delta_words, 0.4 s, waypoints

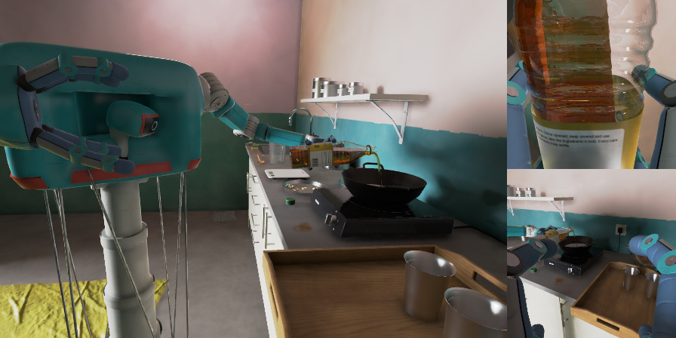R -165 7 318, 84 0 54, 39 70 -60, 118, tips 0 -49 122, 53 0 123, 0 83 118, -83 0 118. L 229 151 841, -7 1 -100, 60 -80 -5, 101, tips 0 55 124, 61 0 124, 0 -60 124, -55 0 124. Camera 367, 0 24 97, 100 -2 0

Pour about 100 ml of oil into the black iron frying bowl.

R left 1 tipaway 0 open 1t500500500i500500500m500501500r500500500 L left 1 up 2 tipaway 0 close 15t500493501i485500501m500517501r515500500
